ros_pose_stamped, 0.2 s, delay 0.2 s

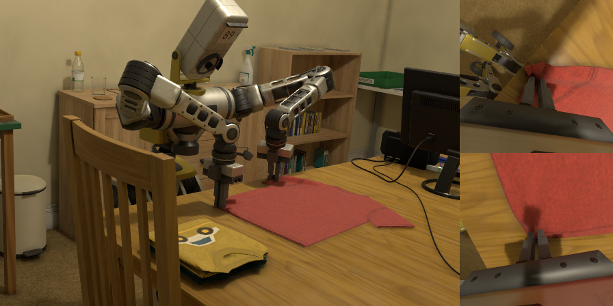R 347 -122 765, 0 0 -100, 100 9 0, 8. L 264 199 766, -10 18 -98, 89 46 0, 9. Base. Camera 1417 -1162 1302, -69 68 -25, 69 72 8
right_pose: {position: {x: 0.3474, y: -0.1220, z: 0.7646}, orientation: {x: 0.674, y: 0.738, z: -0.001, w: 0.001}}
right_gripper: {position: 0.0079}
left_pose: {position: {x: 0.2640, y: 0.1993, z: 0.7658}, orientation: {x: -0.518, y: -0.849, z: -0.052, w: 0.091}}
left_gripper: {position: 0.0092}
base: {forward: 0.0000, left: 0.0000, turn_left: 0.000}

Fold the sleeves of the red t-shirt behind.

right_pose: {position: {x: 0.3519, y: -0.1219, z: 0.7616}, orientation: {x: 0.675, y: 0.738, z: -0.002, w: 0.001}}
right_gripper: {position: 0.0049}
left_pose: {position: {x: 0.2682, y: 0.2020, z: 0.7628}, orientation: {x: -0.518, y: -0.849, z: -0.052, w: 0.091}}
left_gripper: {position: 0.0062}
